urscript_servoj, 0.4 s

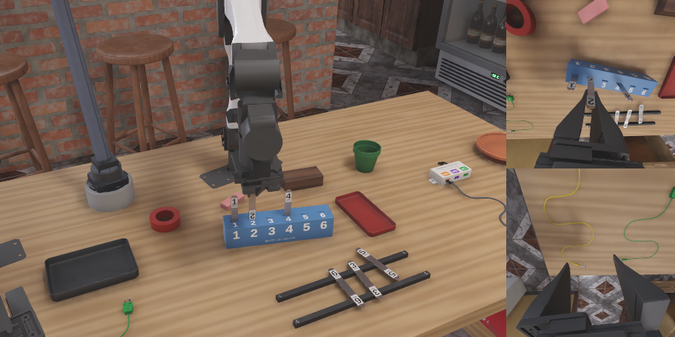R joints 1 24 75 81 89 -1, 396 -295 121, 0 1 -100, -3 100 1, 75. L joints 28 6 99 74 90 4, 288 177 115, 1 0 -100, 40 91 0, 12. Camera 928 -251 641, -71 47 -53, 56 83 -1
servoj([0.0118, 0.4236, 1.3110, 1.4052, 1.5613, -0.0162]) # right
rq_move(0) # right
servoj([0.4857, 0.1051, 1.7357, 1.2874, 1.5752, 0.0693]) # left
rq_move(214) # left

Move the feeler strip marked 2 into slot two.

servoj([0.4801, 0.1072, 1.8113, 1.2075, 1.5691, 0.0750]) # left
rq_move(227) # left
